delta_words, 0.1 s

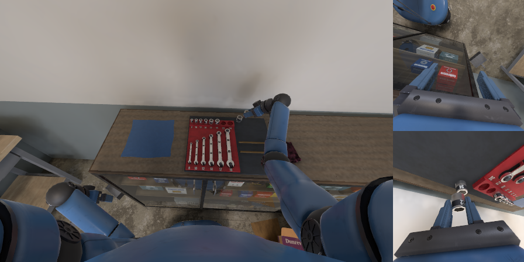R 316 644 622, -40 81 43, -74 0 -68, 32. L -461 740 152, -1 99 12, -100 0 -4, 94. Base. Camera 1743, 0 80 60, 100 0 0

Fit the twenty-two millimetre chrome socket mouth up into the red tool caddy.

R left 58 down 1 near 11 tipaway 2 tipleft 2 close 32 L left 1 tipaway 0 B500500500
